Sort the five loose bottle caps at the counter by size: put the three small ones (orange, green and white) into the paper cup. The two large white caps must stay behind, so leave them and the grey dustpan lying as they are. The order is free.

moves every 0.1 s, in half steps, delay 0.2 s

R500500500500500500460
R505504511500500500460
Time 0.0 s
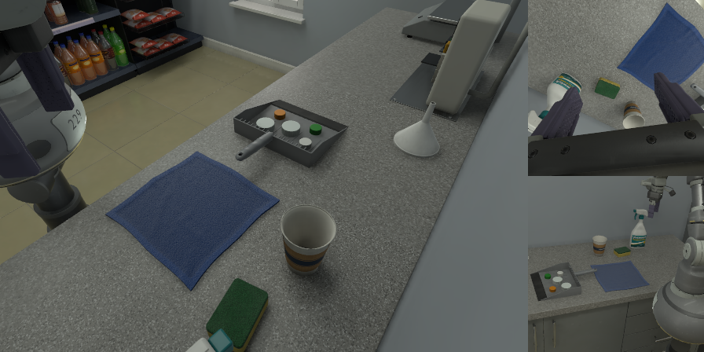C544 R440549314500600500487500599094e383459368

R511512526499500498460
R525524552500500496500
R537538580501500493470
R549548603502500490500
R555556618502500490500
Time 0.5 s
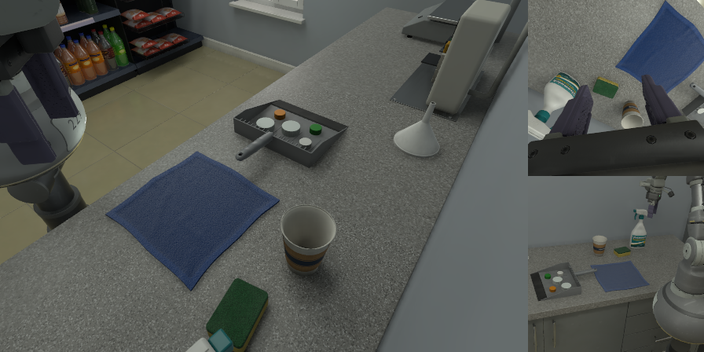C544 R442551318501600500487500599054e384458370

R559558623502500488500
R558558625501500487500
R558558625503500486500
R558558625502498484500
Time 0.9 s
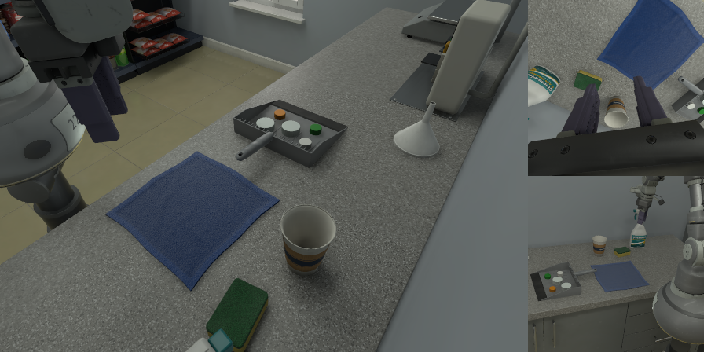C544 R451559336507600501487500599045e387457375

R559558623504498483500
R560558624504500483500
R560558624504500483500
R558558625502500484500
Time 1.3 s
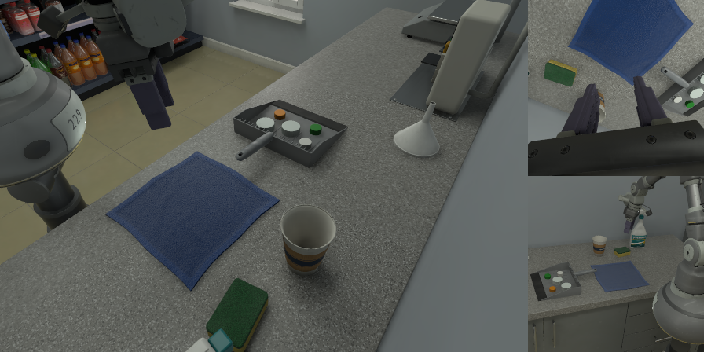C544 R459567352514599501487500599045e390457379

R558558625502500484500
R558558625504500483500
R560558624503500481500
R560558624503498481500
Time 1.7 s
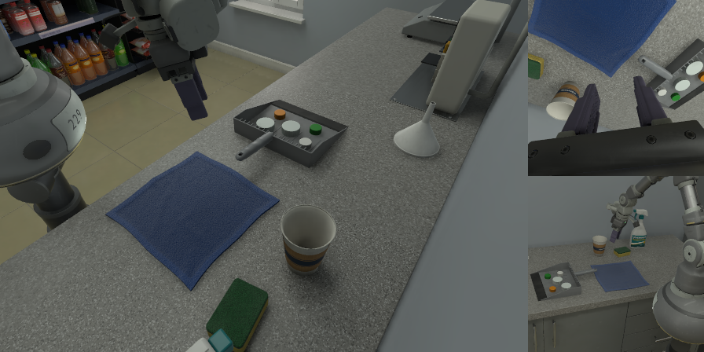C544 R469577372522598503487500599045e397460384

R560556624503498481500
R560556624504498483500
R560556624504500483500
R560558624502500484500
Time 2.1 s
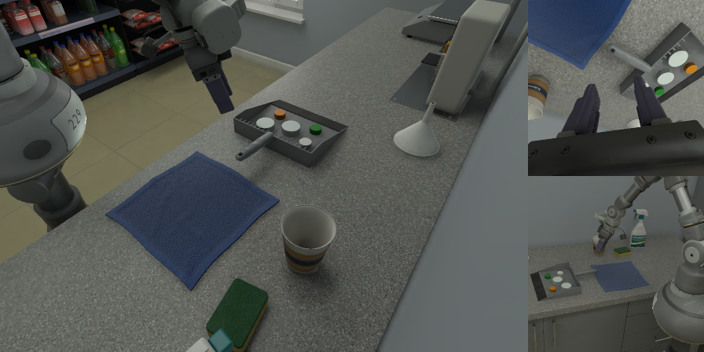C544 R478586391531595504486500599045e407465391

R560558624502500484500
R560558624502500484500
R559558623502500484500
R557558623503500486500
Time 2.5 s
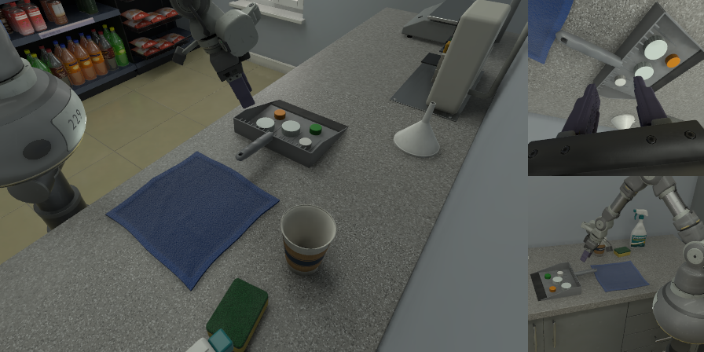C544 R488595410538592506486500599045e416472403

R557556623501500487500
R557556621501500487500
R551550609502500488500
R542540587501500491500
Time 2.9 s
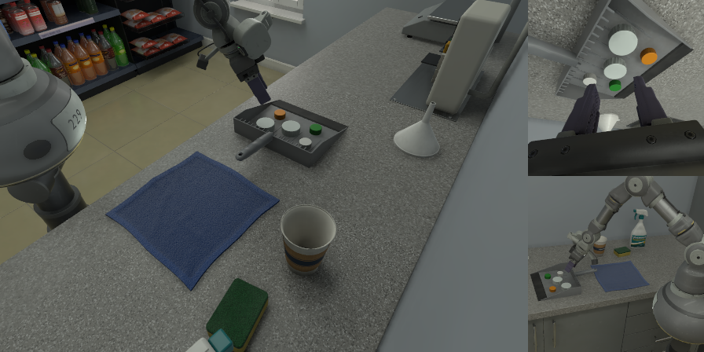C544 R498605431546589507486500599045e425484423

R530526559
hold
hold
R502500504
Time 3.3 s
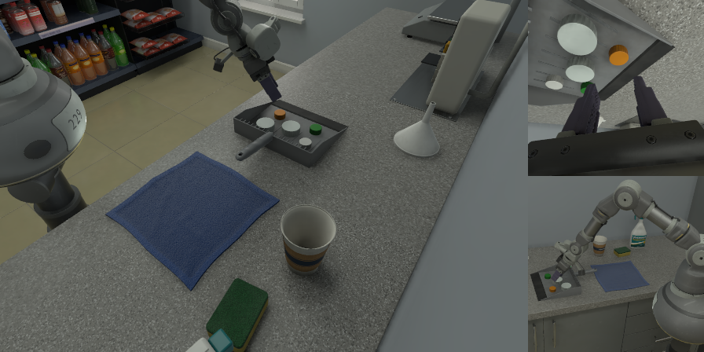C544 R504611444549587507486500599045e427491432

hold
hold
R502514499
R508532499
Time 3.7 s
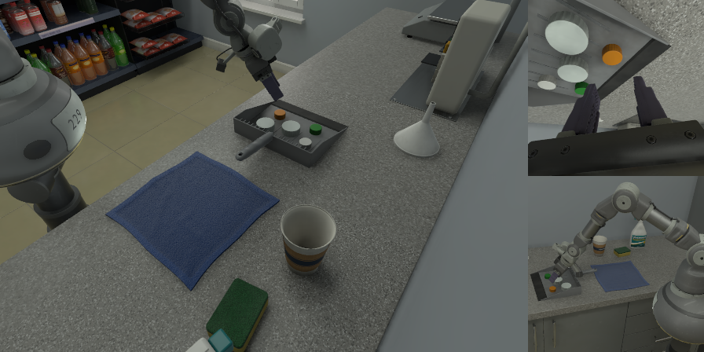C544 R505612446550586507486500599045e427493433

R513556499
R518572501
R518574501
R516566502502500499495
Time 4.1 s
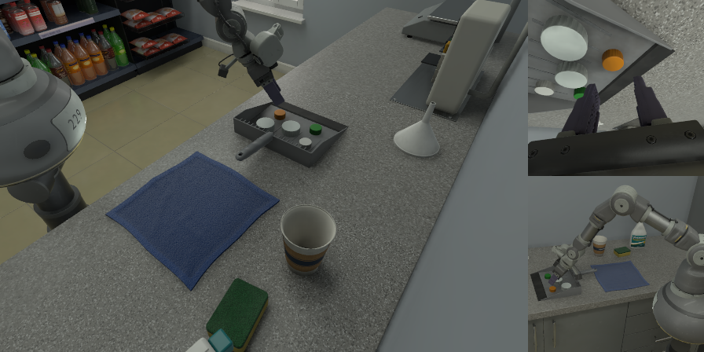C544 R506617446550587507486500599045e428496434

R512550502
R509534501
hold
hold
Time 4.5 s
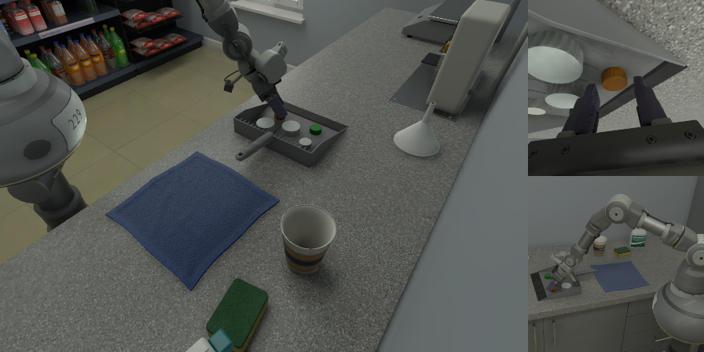C544 R509627446550586507486500599045e433506433

R500502500499500498495
hold
R500500500500500500495
hold
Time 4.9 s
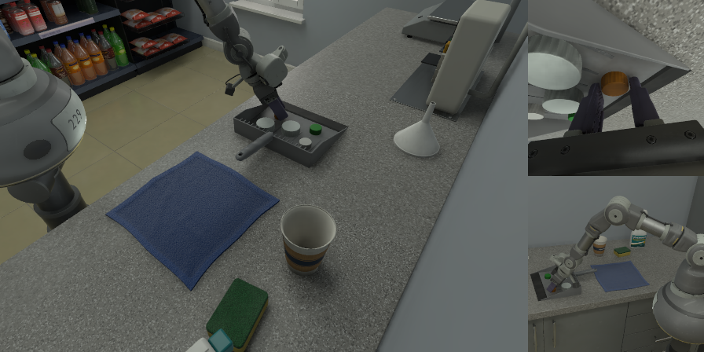C544 R509629446550586507486500599035e434508433

R500500500500500500495
hold
hold
hold
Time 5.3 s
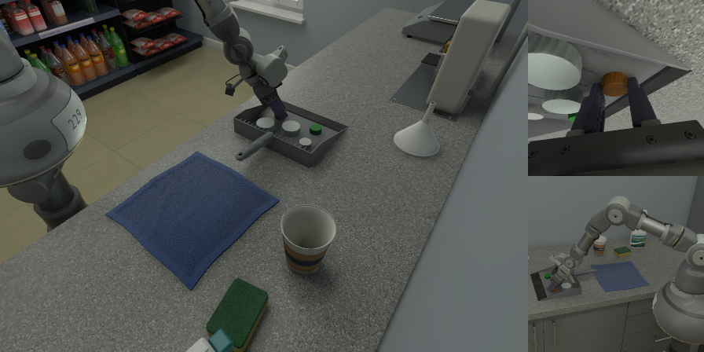C544 R509629446550586507486500599032e433508434

R493480499
R487456495
R481422480500502500500
R478400459500504500500
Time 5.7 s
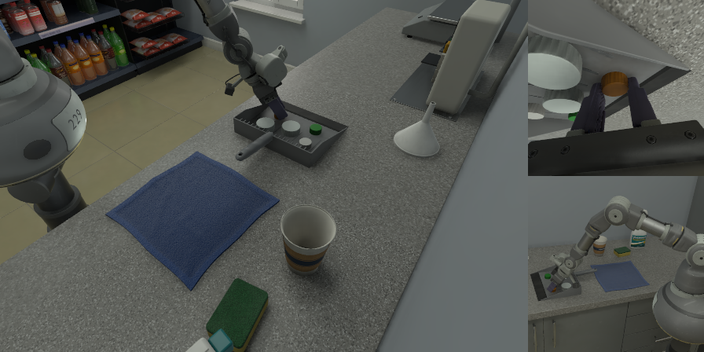C544 R509628446550586507486500599032e433508434

R481398425500508500500
R489408394500510500500
R496428369500512500500
R500444354500514500500
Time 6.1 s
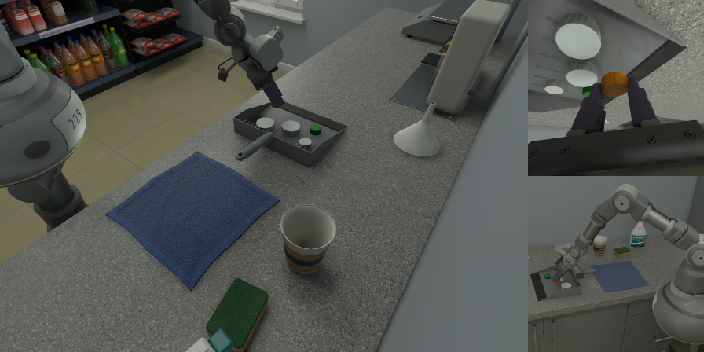C544 R506614439551586506489500599032e429495430

R504456348500516500500
R507464345500516500500
R511470343500518500500
R513476342500518500500
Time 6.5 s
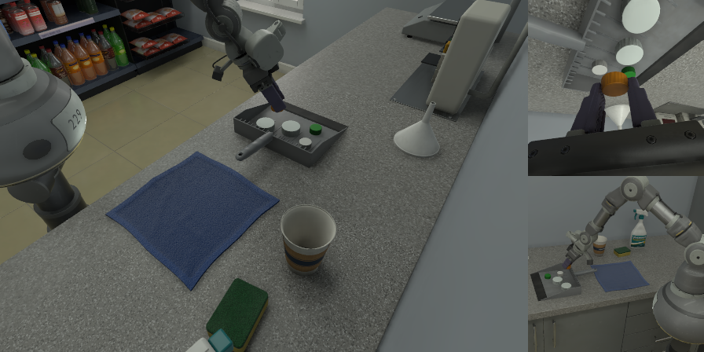C544 R506605417551586502496500600032e427486415

R514480341500518500500
R513482342499518498500
R512484340499518498500
R512482340499518498500
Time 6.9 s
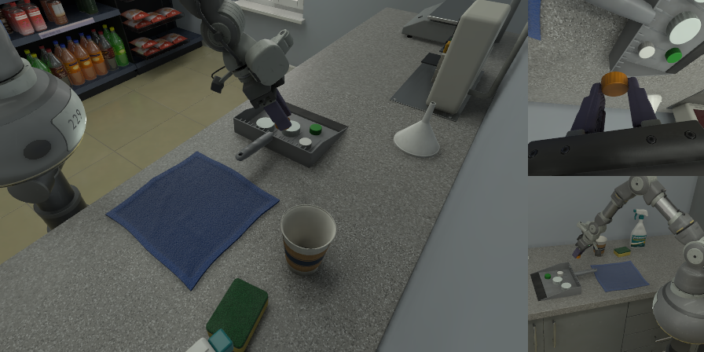C544 R508601393551586498505500600032e426484400

R512482340499518498500
R514482341499516498500
R513484342499516498500
R513484342499514498500
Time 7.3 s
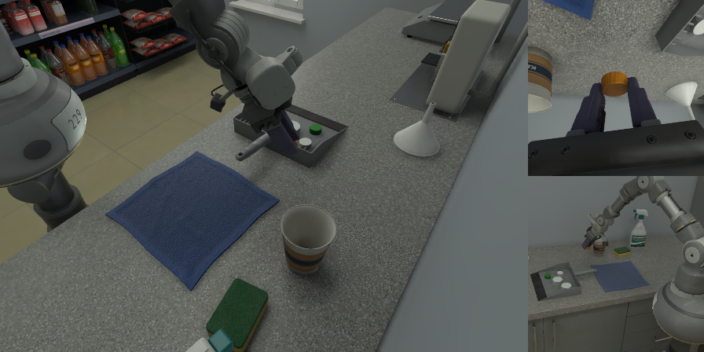C544 R510599368551585492515500599032e424485385

R513482344499514498500
R511482349499514498500
R510486372
R507490401499508498500
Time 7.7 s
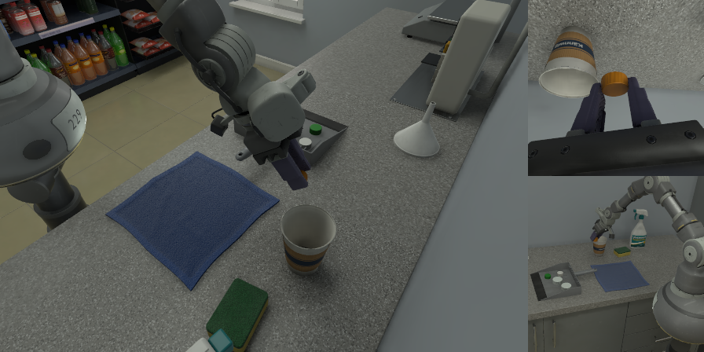C544 R512596344551585488522500597032e422489372

R504492437
hold
hold
hold
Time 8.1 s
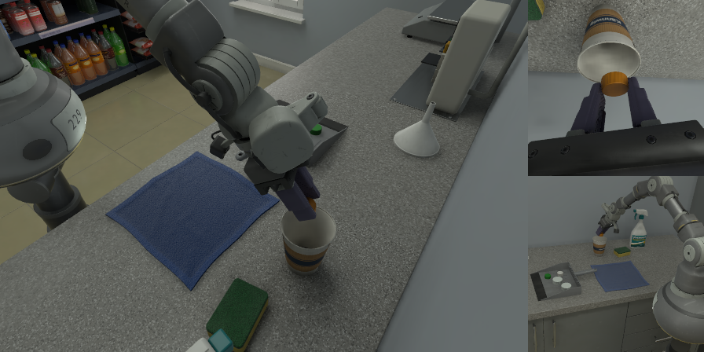C544 R513595329551585486527500596032e420494363

hold
R502518499500502500500
R504538498501504502500
R508564499501506502500
R510576498500506500500
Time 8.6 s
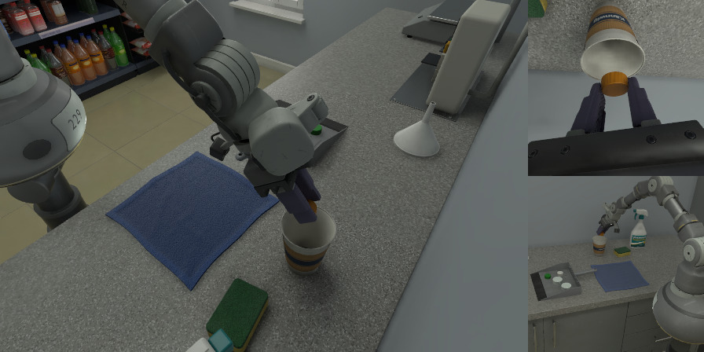C544 R513595328551585486527500596032e420495362

R510566498
R507550497499504498510
R504528498500502500506
R502516499
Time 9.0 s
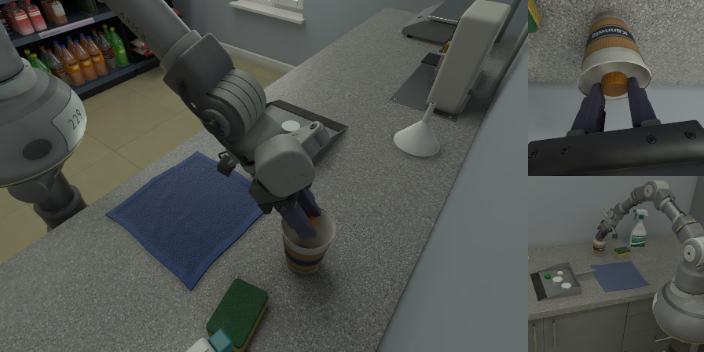C544 R515605328550585485530500596032e424502362

hold
hold
hold
hold
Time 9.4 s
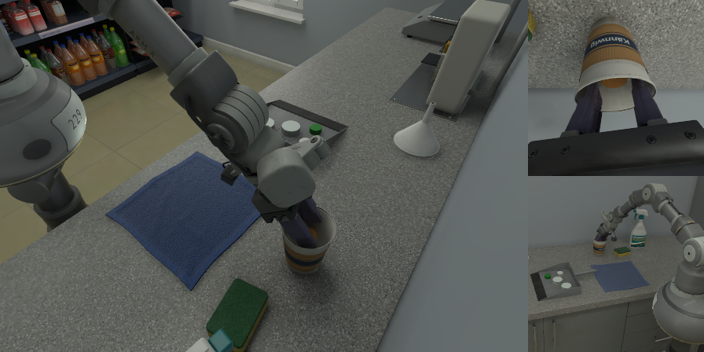C544 R515609327550585484530500595038e425506362

hold
R496482500
R492462506
R491438525500498500500
R492426551500496500500
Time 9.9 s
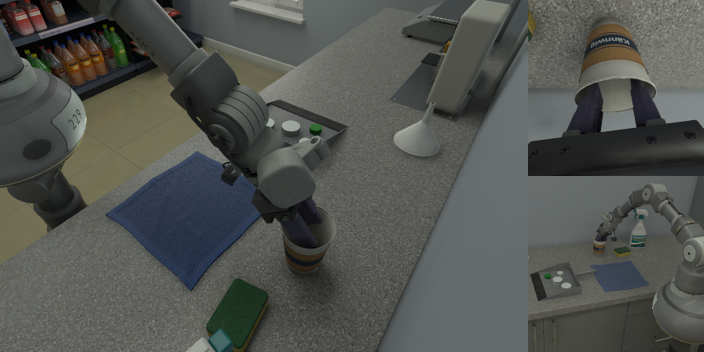C544 R515609327550585484530500595038e425505362

R499440588500492500500
R507464617500490500508
R515488635500488500500
R519504644500488500500
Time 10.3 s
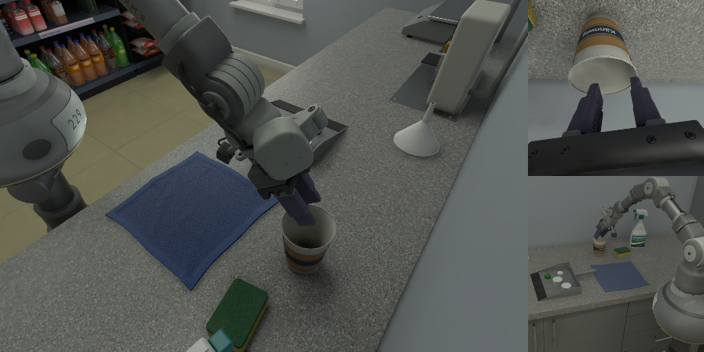C544 R514599333550585485529500596038e423496366

R519512646500486500500
R519516646500486500500
R521520645500484500500
R521524645500484500500
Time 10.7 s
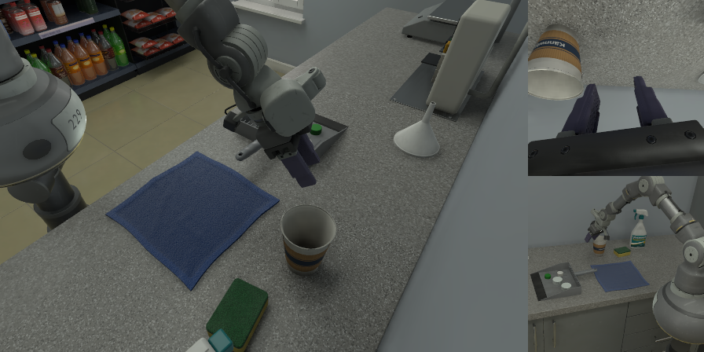C544 R517599358552585489522500598046e427491381

R521526645500484500500
R521526645500484500500
R521526645500484500500
R521528645500484500500
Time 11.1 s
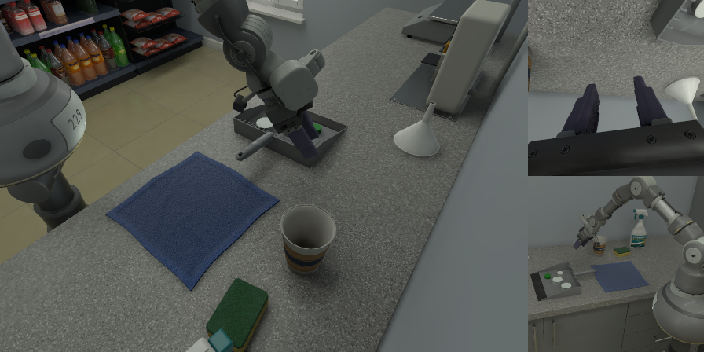C544 R521602380552585493513500599046e431493394

R523526645500486500500
R523526645500486500500
R522526641500488500500
R519524635500488500500
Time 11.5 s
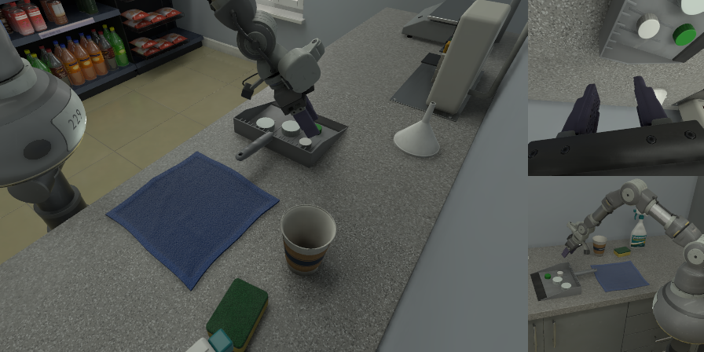C544 R524606400553585497506500600046e433496405

R517520615
R512514588499494498500
R508510553
R503504527
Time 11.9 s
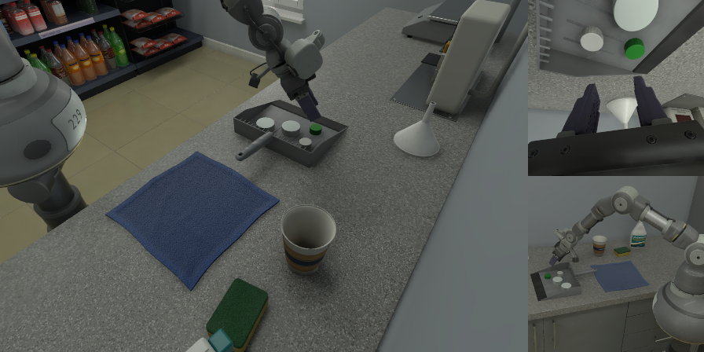C544 R527610421552585500500500600046e435502418

hold
hold
hold
R504514500
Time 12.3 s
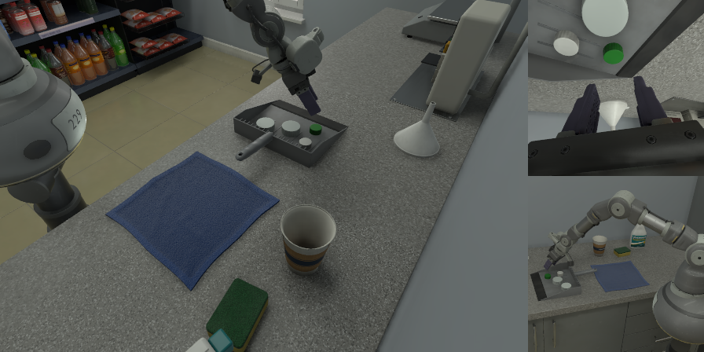C544 R528611427553585500499500600046e435504424

R508532499
R514556498
R517572499
R520576500
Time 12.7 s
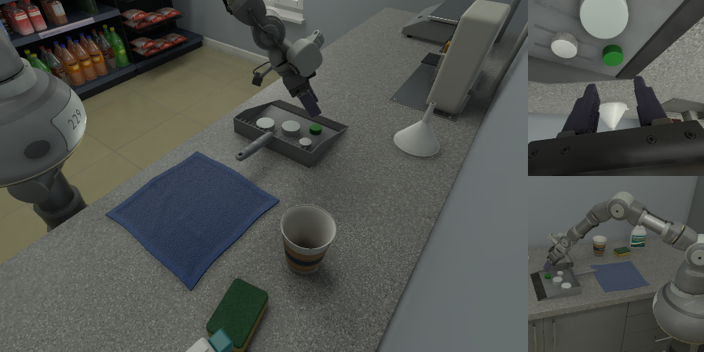C544 R529614428553585500498500600046e436506424

R518568501502500499495
R513552501
R509534501
R504520500500500500500
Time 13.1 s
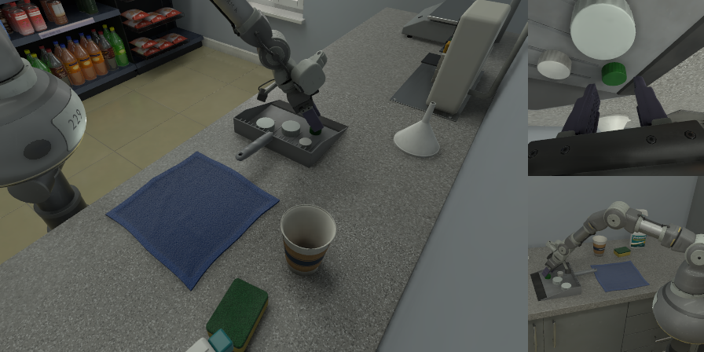C544 R532625428553585501499500600046e439517423

hold
R500502500500500500495
hold
R499498498500500500495
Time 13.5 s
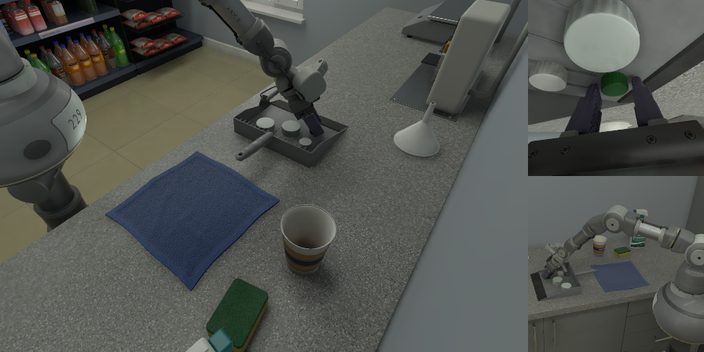C544 R533629428553585501499500600035e440522423

hold
R500500500500500500495
hold
hold
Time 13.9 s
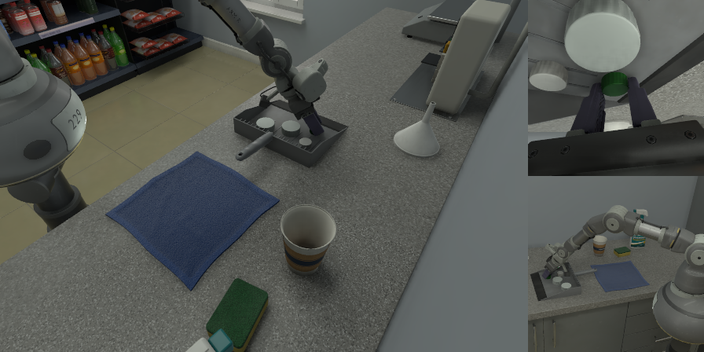C544 R533629428553585501499500600032e440522423

R494480501
R488458497
R478424485500502500500
R469404468
R464400437500506500500
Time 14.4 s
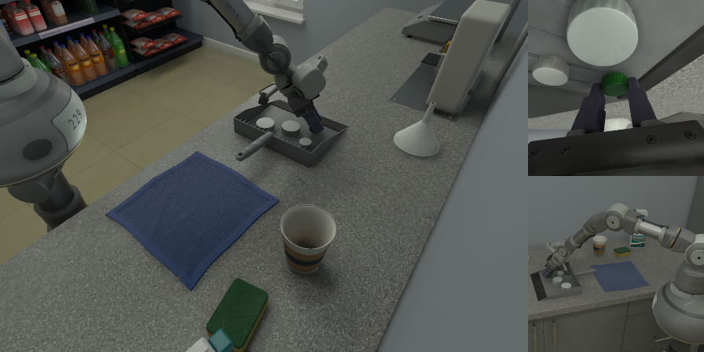C544 R532626427553585501499500600032e439520423

R462408407501508502500
R464424381501510502500
R467440364499512503500
R471452356499512503500
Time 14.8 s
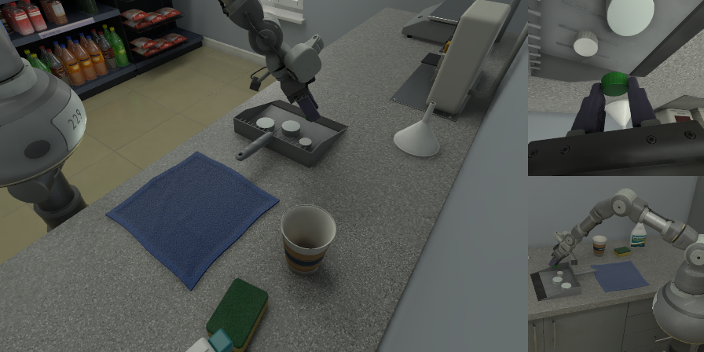C544 R527611418553584499502500600032e436504418

R473462352498512501500
R474468350500514500500
R476472349500514500500
R476478347500514500500
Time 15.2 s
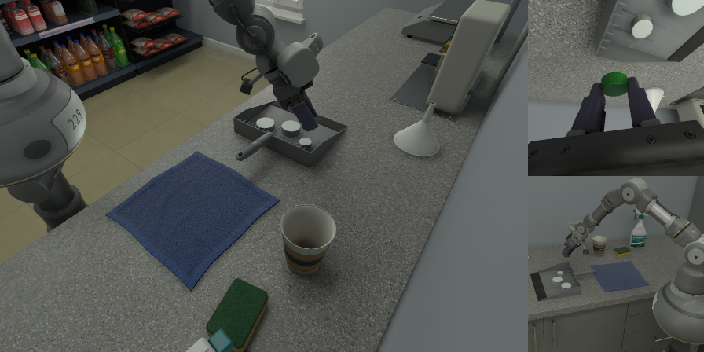C544 R523603396553585496508500600032e432494405

R478478348500514500500
R478480348500514500500
R478480348500512500500
R478482348500512500500
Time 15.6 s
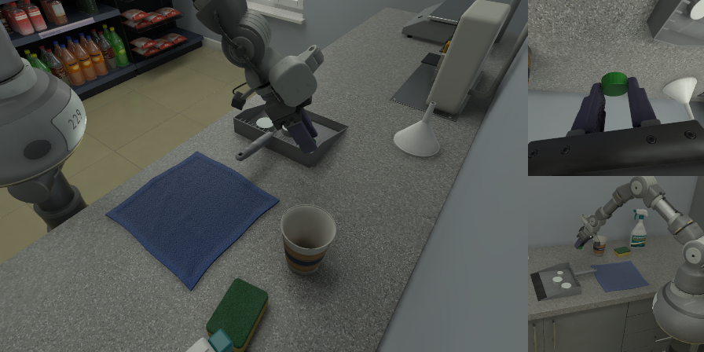C544 R519599370552585491516500599032e428491386

R478482348500512500500
R479482350500512500500
R479482356500510500500
R482484377500508500500
